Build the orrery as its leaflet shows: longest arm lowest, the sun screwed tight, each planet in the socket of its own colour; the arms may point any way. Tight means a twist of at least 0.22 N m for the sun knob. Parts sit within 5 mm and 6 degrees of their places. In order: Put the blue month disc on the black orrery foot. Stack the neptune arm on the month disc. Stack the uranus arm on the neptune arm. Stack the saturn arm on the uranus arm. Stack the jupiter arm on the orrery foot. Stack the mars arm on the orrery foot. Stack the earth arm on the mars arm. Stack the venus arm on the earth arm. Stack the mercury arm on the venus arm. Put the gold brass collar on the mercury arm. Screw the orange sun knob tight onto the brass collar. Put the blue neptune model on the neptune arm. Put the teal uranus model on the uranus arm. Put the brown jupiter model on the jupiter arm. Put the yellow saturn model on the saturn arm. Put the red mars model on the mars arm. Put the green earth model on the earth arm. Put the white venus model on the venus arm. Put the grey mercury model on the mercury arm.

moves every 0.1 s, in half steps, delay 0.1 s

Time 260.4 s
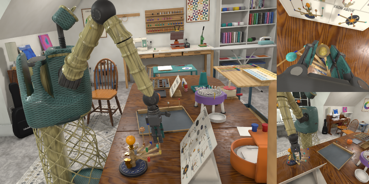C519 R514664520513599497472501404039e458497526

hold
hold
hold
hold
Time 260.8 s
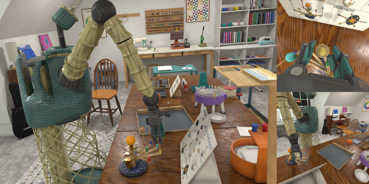C519 R514665520513599497472501404054e458498526

hold
hold
hold
R499488501
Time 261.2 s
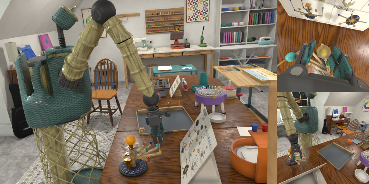C519 R514665520513599497472501404054e458498526

R500470503
R502444507
R502426515500500500478
R507430534
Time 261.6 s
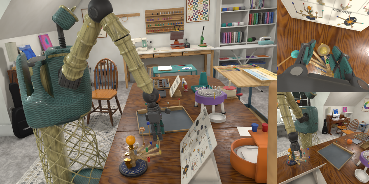C519 R515656521513599497472501404054e449491527

R517448553e473468527
R526474575
R531494593500498503500
R534504602
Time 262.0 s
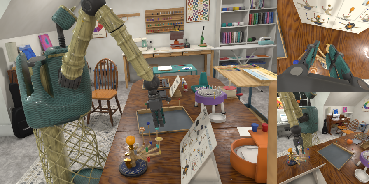C519 R519646534513599497472500404032e451486537

R534506605500498500500
R533508603501498499500
R533510603
R533510603503498500500e534506561
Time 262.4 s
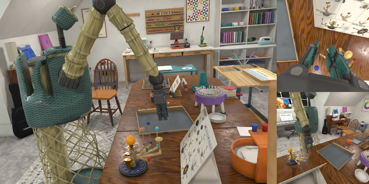C519 R526647556512599497474500404032e461486555

R533510603e531508558
R534510602500498500500e530508562
R534510602500498500500e528510564
R533510603e525510564
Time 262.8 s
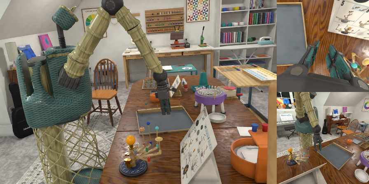C519 R533649579512599497475500403032e468488570

R533508603503498500500e524512563
R533508603e523514561
R534508602500498500500e521516560
R534510602e520518561
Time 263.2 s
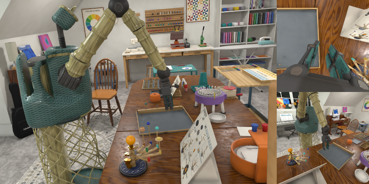C519 R541651604511599497476500403032e474492586

R534510602501498499500e518520560
R533510603503498500500e517522559
R531510602e517524559
R534510602500498500500e517524559
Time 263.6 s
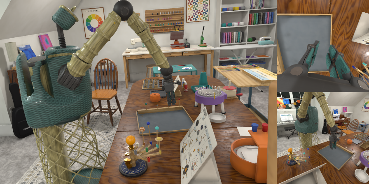C519 R548653623511599497477500403032e479498600

R534510602e515526557
R533510603501498499500e514528556
R533508603503498500500e512530557
R533508600e514534556
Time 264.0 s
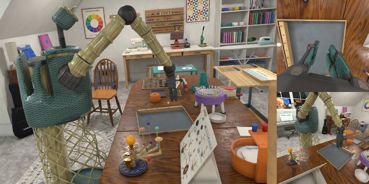C519 R555655646511599497478500402032e483505614

R534510602501498499500e512536555
R534510602
R533510603500498500500
R531510602
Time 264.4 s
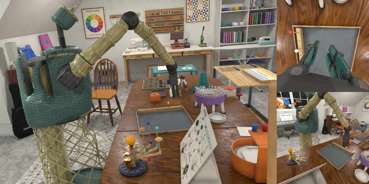C519 R563656668510599498479500402032e486515627

R533510600501498499500
R531512596501498499500
R528516588
R521530566501498499500
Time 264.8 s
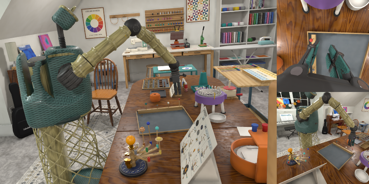C519 R570659692510599497480499402032e488526639

R515542543
R508540518
R502528504
R500512500
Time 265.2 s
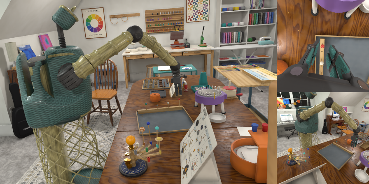C519 R573666698510599498481500402032e490534643

hold
R500502500
hold
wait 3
R499514499
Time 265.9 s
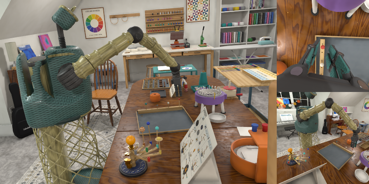C519 R572667698511599498481500402032e490535643

R500528497500500503500e511516494
R499540499e515524492
R501540499500500500500e510522501
R497536500
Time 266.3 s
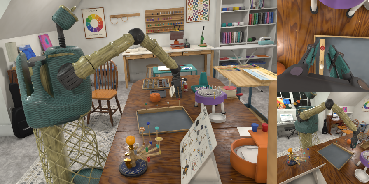C519 R572673697509600498481500402032e493540643

R499524501
hold
R500506500
R500502500500500500468
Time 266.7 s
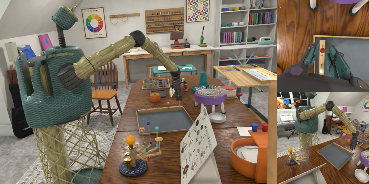C519 R572677697510600498481500402032e493542644

hold
hold
hold
hold
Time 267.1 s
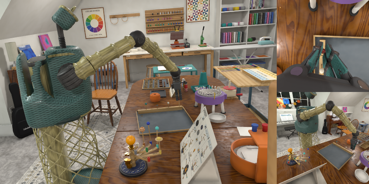C519 R572677697510600498481500402011e493542644

hold
R500488500
R500470500
R499438499
R497414494
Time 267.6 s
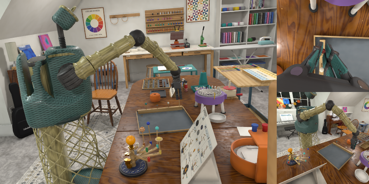C519 R572670697510599498481500402010e491537643

R491400483
R487400469
R481410447e472416447
R473428426e473416437
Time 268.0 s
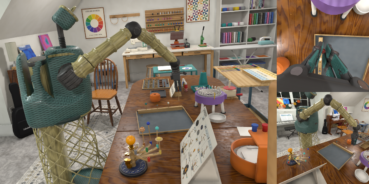C519 R570651693510599498481500402010e485520635

R469450409e473422435
R464468400499502501500e474432433
R461484397
R461490397499502501500
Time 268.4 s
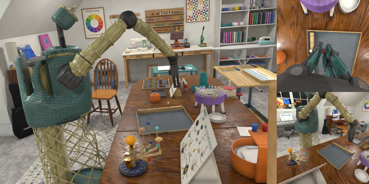C519 R563641673510599498481500402010e480505621

R461492394
R461492394499502501500
R460492396
R461492394499502501500
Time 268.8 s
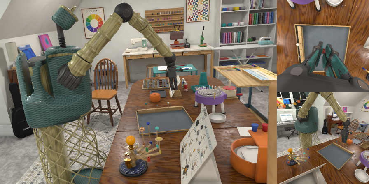C519 R555638650510599498480500402010e474495608

R461490397499502501500e473464426
R461490397e471466425
R461492394500502500500
R461492397500502500500
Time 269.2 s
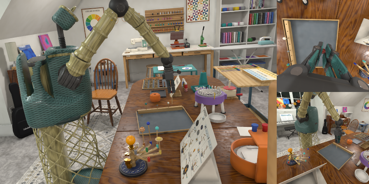C519 R547636627510599498479500402010e468487592

R461492397499502501500
R461492397
R463492395499502501500
R463490395
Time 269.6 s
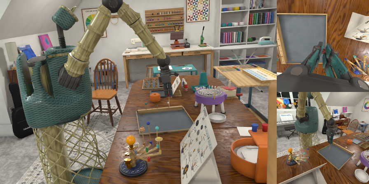C519 R538634605510599498477501403010e461482577

R461490397e459480427
R461492397497502500500e456482427
R461492397e454486431
R461492397499502501500e450488433
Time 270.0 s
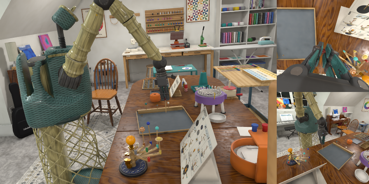C519 R530632582510599498476501403010e452479560

R461490397e449488434
R463490395499502501500e446490434
R463490395e445494436
R463492395497502500500e442496436
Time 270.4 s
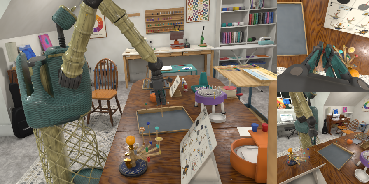C519 R520629556509600499475501403010e441478544

R461490397e439496439
R461490397497502500500e441496449
R463490395499502501500e456486489
R463490395e474478528
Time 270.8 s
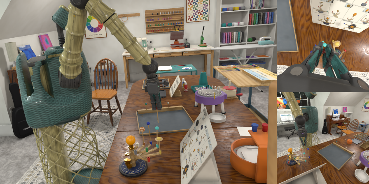C519 R513627536510600498474501403010e430477534

R464492397497502500500e486478536
R463496398e493486526
R464512397497502500500e499498501
R467532402e508512480
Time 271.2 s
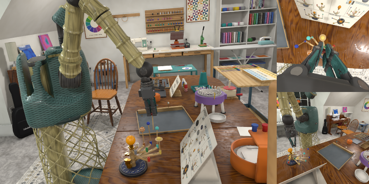C519 R505626514510599498473501404010e427475536

R474558419500502500500e533524476
R480578439
R488588462
R493586480
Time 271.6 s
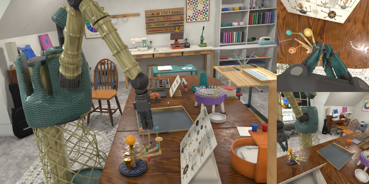C519 R499639498510600499472501404010e436483527

R497562492
R500534500
R499514504
hold
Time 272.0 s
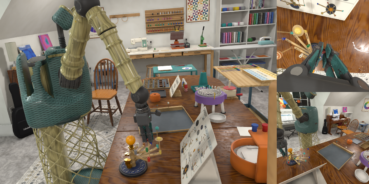C519 R499651496509600498472501404010e442488524

hold
hold
hold
hold
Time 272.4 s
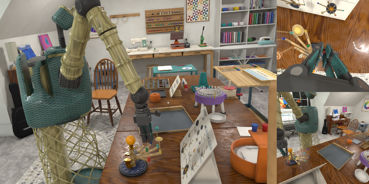C519 R499651496510600498472501404010e442488524

hold
hold
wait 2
R499504501499500501500
R496506502
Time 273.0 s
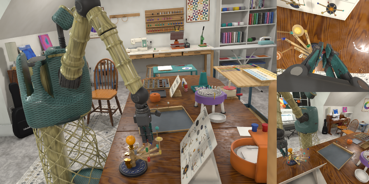C519 R499651496509600498472500404010e442488524

R494506503497500500500
R494506503
R497506503
R499508501
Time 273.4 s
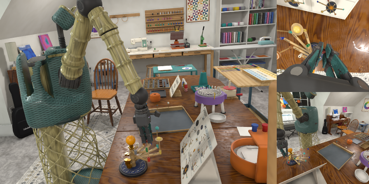C519 R498652497509600496472499404010e443488525

R500510500
R501510501
R501508501
R500506500
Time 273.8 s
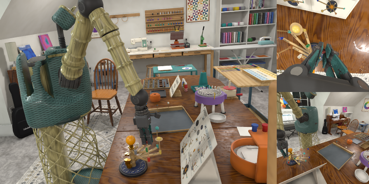C519 R498654497509600496472499404010e445489524

hold
hold
hold
R499510501
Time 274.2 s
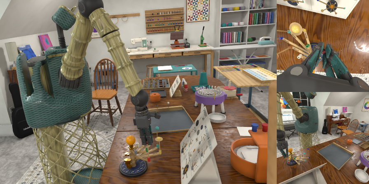C519 R498654497509600497472499404010e445490524

R500518500
R500520500
R500516500500500500515
R499510501
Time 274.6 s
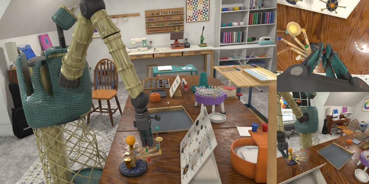C519 R498658496509600496472499404011e447492523

hold
hold
hold
hold
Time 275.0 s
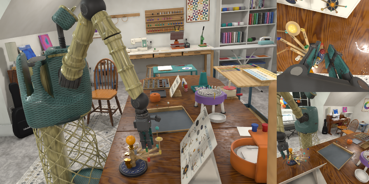C519 R498658496509600497472499404026e447492523

hold
R499488501
R500470503
R499448510
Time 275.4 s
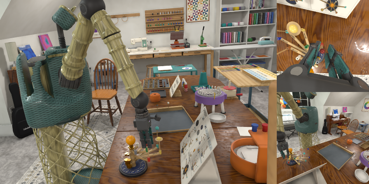C519 R498655497509600497472499404026e445490524

R499438516
R499458513e461472513
R500486506e470492486
Re475502474
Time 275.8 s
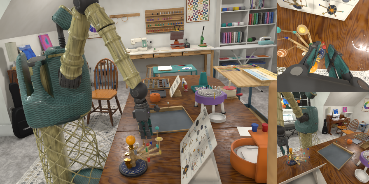C519 R498646499509600496472499404026e438485526

Re473504473
R499502504500502500511e473504476
R499492531e486490503
R500484562e500476538
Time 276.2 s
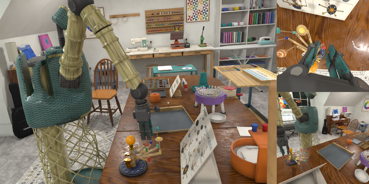C519 R498646501509600497472499404037e434485522

R504490590500502503500e518472563
R505502607e532478572
R504508612501502501500e537482575
R504510612501504501500e536484576
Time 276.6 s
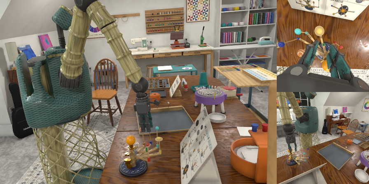C519 R499645522508600496470499405037e442480538

R504510612
R504510615501502501500
R504508615
R505510613503502500500
